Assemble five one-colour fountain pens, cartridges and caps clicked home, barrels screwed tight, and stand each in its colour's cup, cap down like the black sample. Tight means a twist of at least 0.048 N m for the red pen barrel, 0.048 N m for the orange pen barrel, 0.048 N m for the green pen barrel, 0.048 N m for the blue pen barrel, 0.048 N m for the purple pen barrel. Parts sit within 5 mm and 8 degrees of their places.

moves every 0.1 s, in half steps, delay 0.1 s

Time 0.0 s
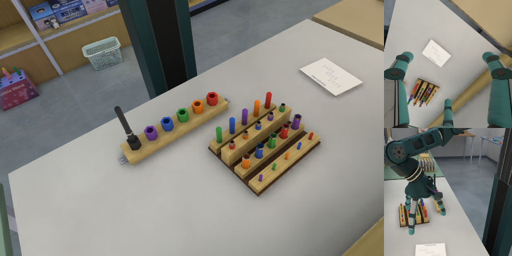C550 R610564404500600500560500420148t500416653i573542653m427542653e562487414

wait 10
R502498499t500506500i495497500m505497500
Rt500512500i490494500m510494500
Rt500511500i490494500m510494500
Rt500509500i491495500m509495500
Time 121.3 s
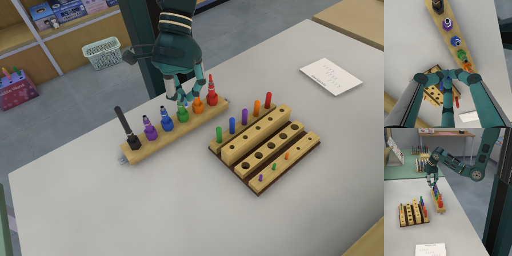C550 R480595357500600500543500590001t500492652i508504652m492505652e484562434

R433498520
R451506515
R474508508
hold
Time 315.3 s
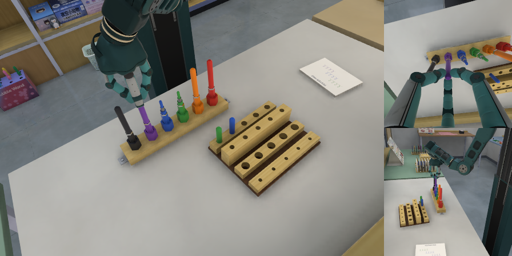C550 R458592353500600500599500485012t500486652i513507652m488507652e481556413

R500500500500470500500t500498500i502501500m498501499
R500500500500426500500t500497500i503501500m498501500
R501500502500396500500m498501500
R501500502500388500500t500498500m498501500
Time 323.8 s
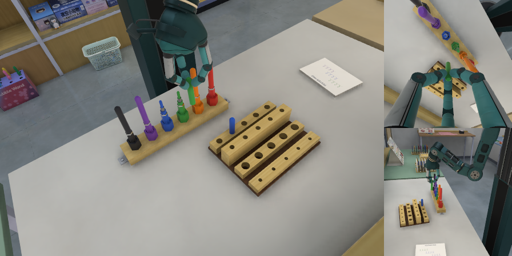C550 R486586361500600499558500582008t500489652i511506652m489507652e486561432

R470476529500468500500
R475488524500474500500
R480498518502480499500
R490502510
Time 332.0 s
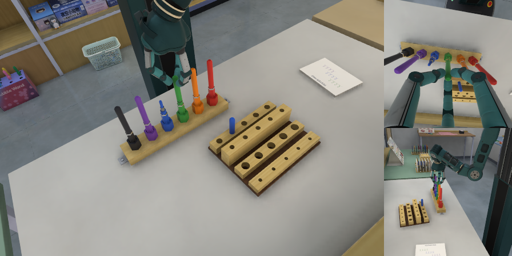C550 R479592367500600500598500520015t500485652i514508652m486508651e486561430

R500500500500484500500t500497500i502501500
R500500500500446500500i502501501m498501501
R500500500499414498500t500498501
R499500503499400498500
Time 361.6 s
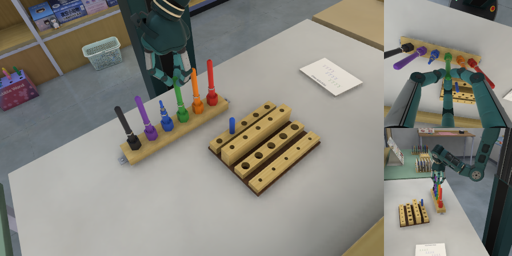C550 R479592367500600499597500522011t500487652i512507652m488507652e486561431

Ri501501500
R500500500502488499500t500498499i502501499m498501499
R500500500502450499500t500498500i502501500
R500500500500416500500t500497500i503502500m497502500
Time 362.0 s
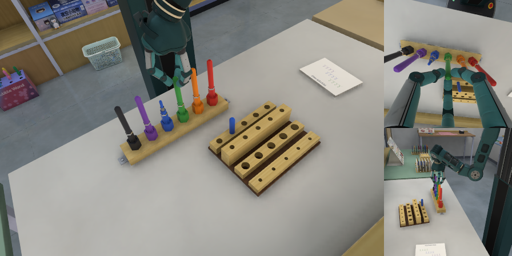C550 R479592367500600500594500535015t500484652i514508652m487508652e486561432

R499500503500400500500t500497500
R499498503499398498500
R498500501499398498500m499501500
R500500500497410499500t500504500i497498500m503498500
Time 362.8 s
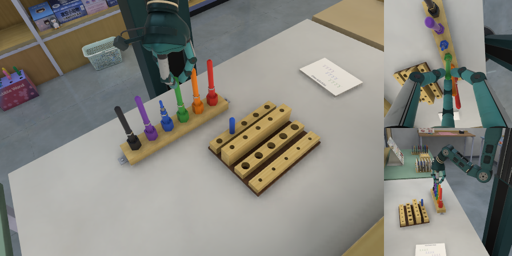C550 R479592367500600500521500598013t500486652i513507652m487507652e483562444

R501500502500550500500t500512494i484491490m516491490
R500500500500584500500t500513494i483490490m517490490
R499500498500600500500t500513494
R502500499500602500500
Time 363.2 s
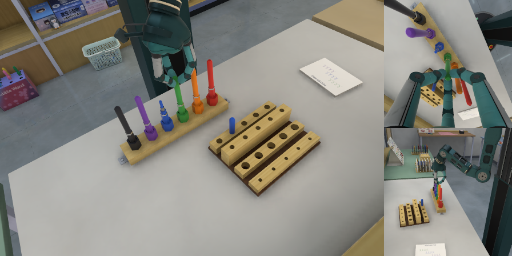C550 R479592367500600500567500574009t500487651i511506651m489506651e484562440

R502500499500602500500
R502498499500590500500t500508496i489494494m511494494
R499498498501556502500t500502499i497498499m503498499
R499500498501522502500t500499500i501500500m499500500
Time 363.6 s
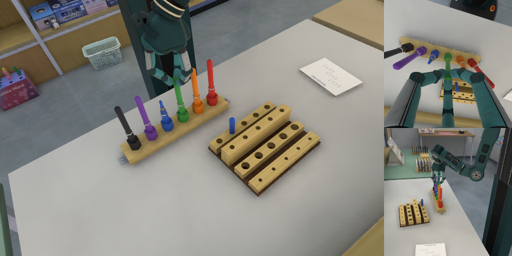C550 R479592367500600499597500522010t500487651i511507651m489506652e486561431

R500500500t500499500i501501500m499501500
Rt500498499i501501499m499501499
Ri502501499m498501499
Rt500498500
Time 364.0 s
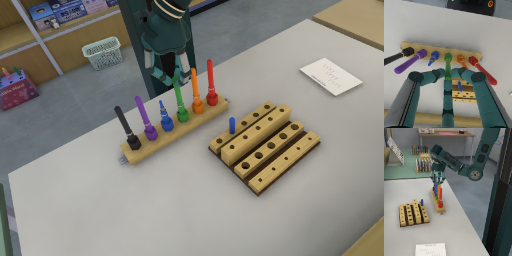C550 R479592367499600500598501520014t500484651i513508651m487508651e486561430

hold
R500500500500478500500t500498501i502501501m498501501
R501500502502438499500t500498501
R499500503502410499500t500498501i502501501m498501501
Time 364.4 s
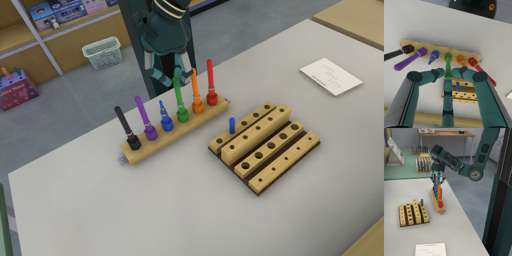C550 R479592367500600500592500540018t500482652i515509651m485509652e485561433

R499500503499400498500
R500500500497398499500
R500500500497398499500
R500500500498420501500t500505500i497498501m503498501
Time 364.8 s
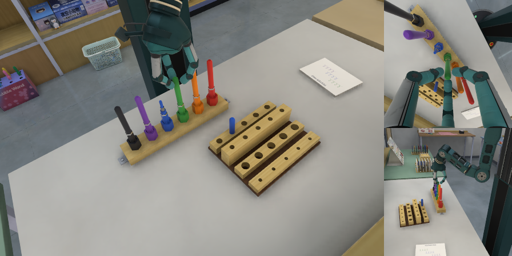C550 R479592367500600500541500591021t500481652i516509652m484509652e484562443

R500500500498456501500
R500500500499484498500i496498500m504498500
R500500500t500503499i496498498m504498498
R500500500500522500500t500507497i491495495m509495495
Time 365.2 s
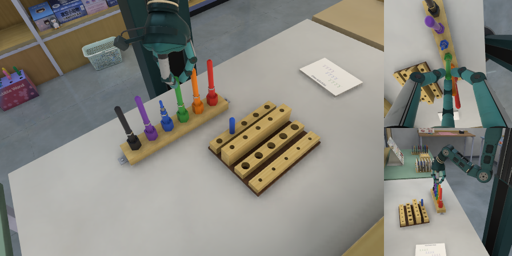C550 R479592367500600500521500598013t500486652i513508652m487507653e483562444

R500500500500562500500t500509496i489494494m511494494
R500500500500592500500i489494494m511494494
R500500500500602500500t500508496
R502498499501602502500i490494495m510494495
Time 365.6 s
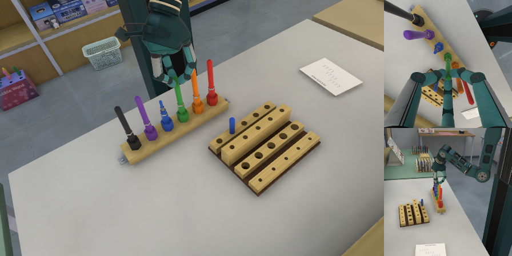C550 R479592367500600500571500570009t500488652i512507652m489507652e484562439

R501498497501602502500t500507496i491495495m509495495
R501498497500582500500t500504499i495497498m505497498
R500500500500544500500t500500501i499500500m501500500
R500500500502514499500t500499500i501500500m499500500
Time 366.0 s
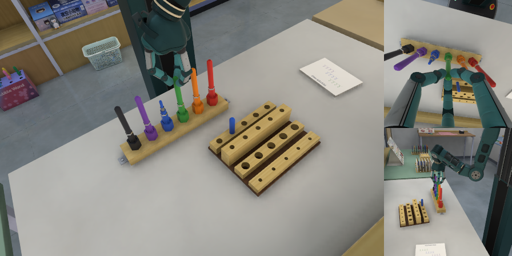C550 R479592367500600499598500521011t500487653i512507652m488507652e486561431

Rt500498499i501501499m499501499
R500500500500478500500t500498499i502501499m498501499
R500500500500438500500t500497500i502501500m498501500
R501500502500408500500t500498500i502501500m498501500
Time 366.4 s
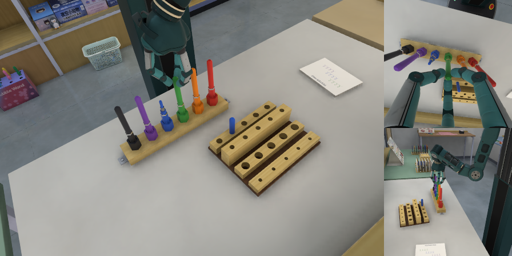C550 R479592367500600500592500540015t500484652i514508651m486508652e485561433

R501500502500398500500t500497500
R499500503500398500500i502501500m498501500
R498500501499400498500i501501501m498501501
R499500498497420499500t500504501i498499501m503498501
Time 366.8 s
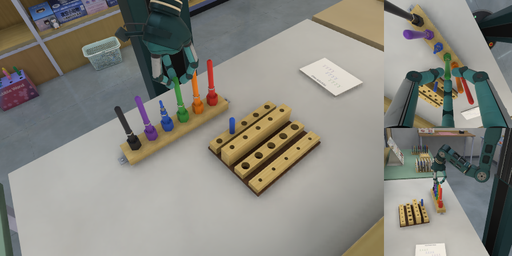C550 R479592367500600501541499591020t500482652i516509652m484509652e484562442

R499498498497456499500t500504501m503498501
R500500500498484501500t500504500i496498500m504498500
Rt500504498i494497497m505497497
R501500502500522500500t500501500i498499500m501499500
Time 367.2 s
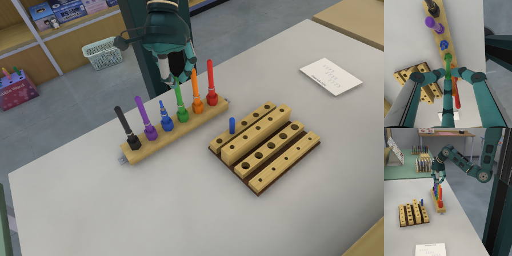C550 R479592367500600500521500598012t500486652i513507652m488507652e483562444

R500500500502564499500t500503499i497498498m504498498
R500500500500592500500t500507497i492496496m508495496
R501500497500600500500t500510495i488493493m513493493
R502500499500602500500t500508496i490494495m511494494
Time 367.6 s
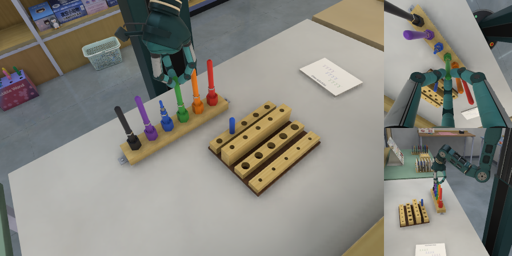C550 R479592367500600500571500571010t500487652i512507652m489507652e484562439

R502498499500602500500m509495495
R500498500501582502500t500504499i495497498m505497498
R499498498501544502500t500500501i500500499m499500500
R500498500500516500500t500499500i501500500
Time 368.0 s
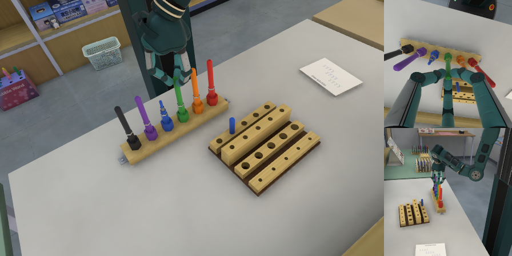C550 R479592367500600500598500522011t500486653i512507652m488507652e486561430

R500500500t500499499i501501500m499501500
R500500500500478500500t500498499i502501500m498501500
R500500500500436500500t500497500i503501500m498501500
R501500502502408499500t500497500m498501500
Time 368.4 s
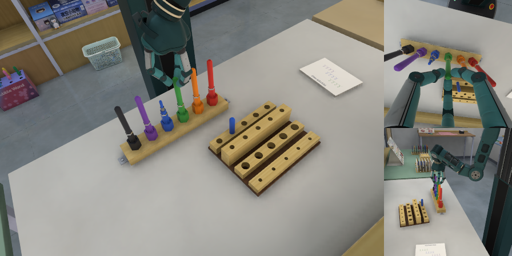C550 R479592367500600500592500540016t500484652i514508652m486508652e485561433

R501500502500400500500t500497500m498501500
R500500500498398501500m498501500
R500500500499398498500i501501500
R500500500499420498500t500504500i497498500m504498500
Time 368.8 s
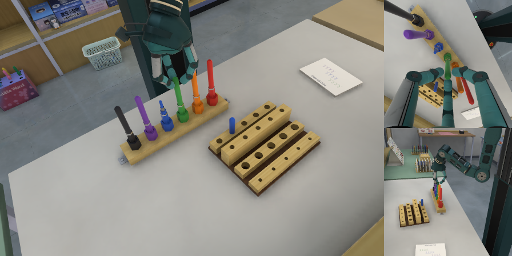C550 R480592367500600501540499592020t500481652i516509652m484509652e484562442

R499500498497456499500
Rt500504500
R500500500500498500500t500504500i496498500m504497500
R499500503500500500500t500504500i496498500m504497500
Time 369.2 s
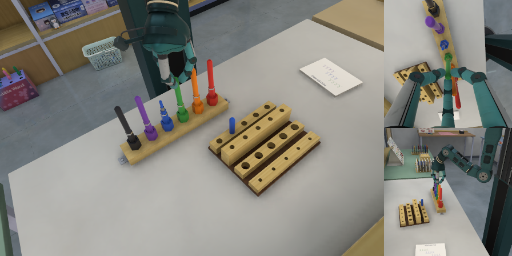C550 R479592367500600500522500598012t500486652i513508652m488507653e483562444

Rt500502499i497498499m504498498
R500500500t500507496i490494494m511494493
R500500500500502500500t500513493i483490489m517490488
R500500500500534500500t500514492i482490488m518490488
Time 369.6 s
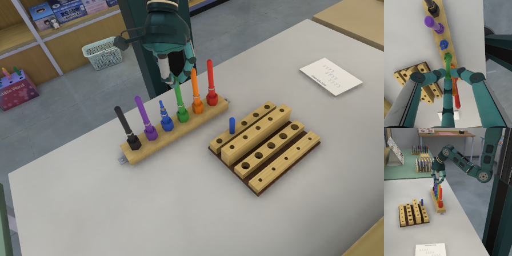C550 R479592367500600500522500598009t500487652i512507652m489506652e483562444

R500500500500574500500
R502500499500596500500
R502500499500602500500
R500500500500602500500
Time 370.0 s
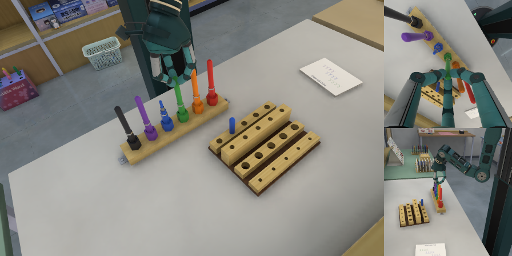C550 R479592367501600500575500566008t500487652i511507652m490506652e484562438

R499500498501600502500
R499498498501572502500
R502498499500534500500
R501498502502510499500
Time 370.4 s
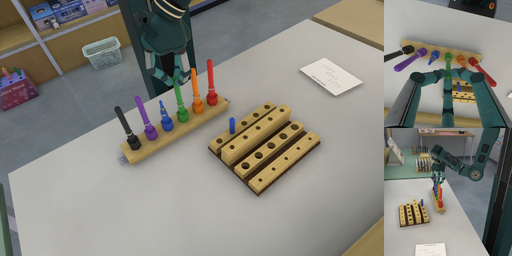C550 R479592367500600499598500521008t500487651i512507652m491505651e486561431

hold
hold
R500498500i482489488m515491490
hold
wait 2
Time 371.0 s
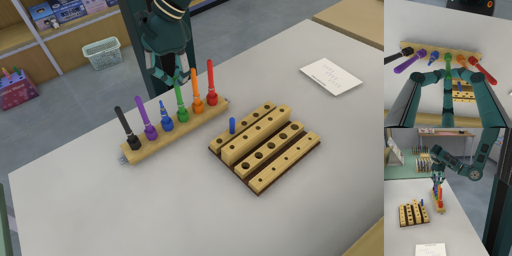C550 R479592367500600500598500521008t500488651i512507652m491505651e486561430

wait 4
Rt500508496i489493493m509495494
Rt500501499i498499499m502499499
Rt500499500i501500500m499500500
R501498502t500498500i501501500m499501500
Rt500498500i501501500m499501500
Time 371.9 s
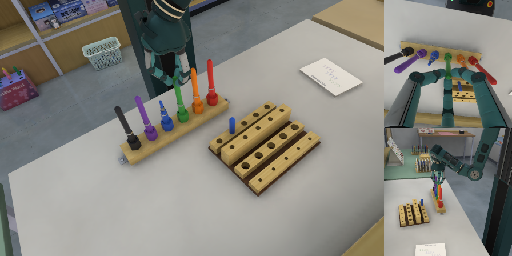C550 R479592367500600500598500521013t500485652i514508652m489507652e486561430

Rt500498500i502501500m498501500
Rt500498500
Rm497502500
Rt500498500m497502500
